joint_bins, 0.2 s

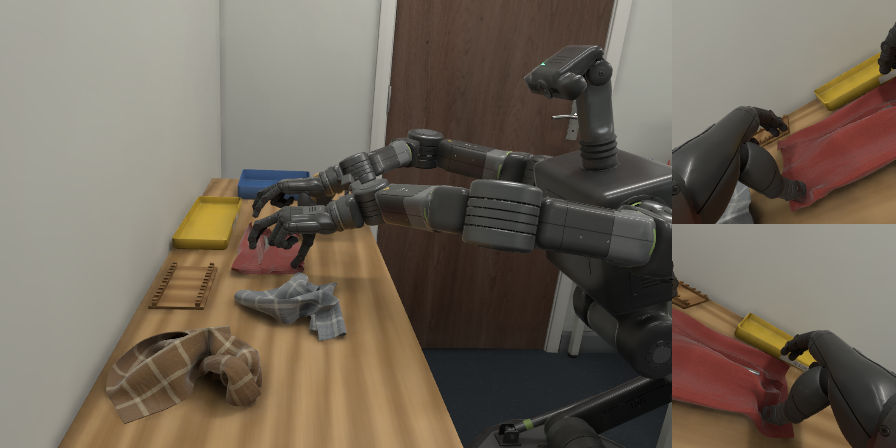R joints 114 45 -97 97 -147 52 -99, 733 -198 836, 47 9 -88, 88 -8 46, 78, tips 16 2 125, 24 94 126, 6 94 125, -10 40 66, -22 39 59. L joints 121 16 -107 87 34 -60 99, 726 -8 837, 47 -13 -87, -88 -3 -47, 76, tips 16 -3 125, 24 -94 125, 7 -94 126, -10 -40 66, -21 -39 60. Torso joints 99. Base. Camera 710 984 1231, -9 -94 -32, -100 8 6

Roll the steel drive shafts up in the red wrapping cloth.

128 133 129 138 125 133 131 218 128 127 128 128 128 128 128 128 128 128 128 128 128 128 128 128 131 129 138 126 122 131 220 128 129 128 128 128 128 128 128 128 128 128 128 128 128 128 128 128 128 128
